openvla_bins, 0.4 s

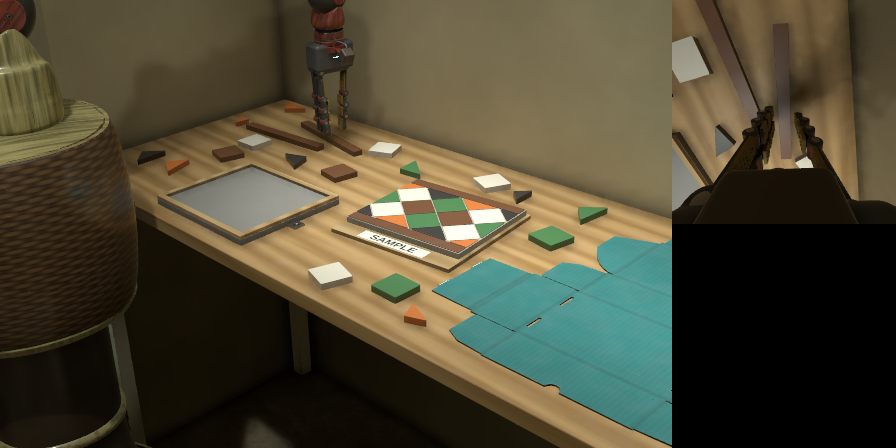R -7 -225 1992, 5 90 43, 86 -25 44, 33. Base. Camera 709, -5 -90 -43

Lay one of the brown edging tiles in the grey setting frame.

129 133 130 128 128 128 63 128 128 128
